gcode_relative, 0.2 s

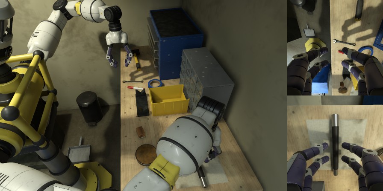R 861 -331 49, 0 0 -100, -100 10 0, 51, tips 29 -38 235, 29 38 235, -29 38 234, -29 -38 234. L 576 416 191, -1 -14 -99, 99 -10 0, 52, tips 29 39 234, 29 -39 235, -29 -39 235, -29 39 235. Camera 562 -723 883, 10 73 -68, 98 -20 -6

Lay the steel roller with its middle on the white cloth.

T1 G91 G1 X-7.4 Y1.4 Z32.6
T2 G91 G1 X0.0 Y0.1 Z0.0 A0.0 B0.0 C0.0 S51.7
